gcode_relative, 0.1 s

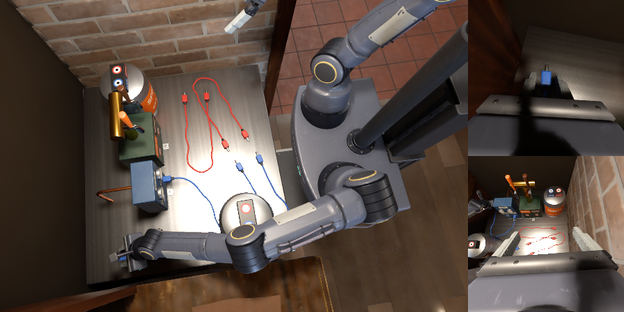R 370 -277 506, 67 6 -74, 9 -100 0, 110. L 794 253 19, 64 8 -77, 13 -99 1, 40. Base. Camera 420 304 1142, -3 -30 -95, -99 13 -1

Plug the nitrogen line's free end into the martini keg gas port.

T2 G91 G1 X0.0 Y0.0 Z0.0 A0.0 B0.0 C0.0 S0.0
